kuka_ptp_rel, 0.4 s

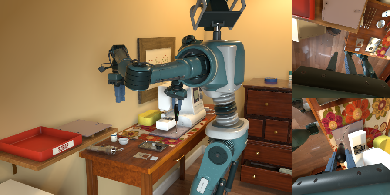R joints 108 31 -130 134 -105 73 -162, 309 -174 953, 11 -24 -96, 99 -7 13, 25. L joints 79 76 -66 123 95 -103 46, 356 329 1098, 0 0 -100, -1 -100 0, 23. Torso joints 471. Base. Camera -393 1389 1382, 49 -85 -21, -87 -50 -2

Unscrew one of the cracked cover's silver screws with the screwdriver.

R: PTP_REL {A1 -2.20, A2 1.79, A3 3.03, A4 0.18, A5 -0.47, A6 3.07, A7 26.50}
R: GRIP(0.3)
L: PTP_REL {A1 -0.03, A2 0.11, A3 0.00, A4 0.06, A5 0.01, A6 0.07, A7 -0.05}
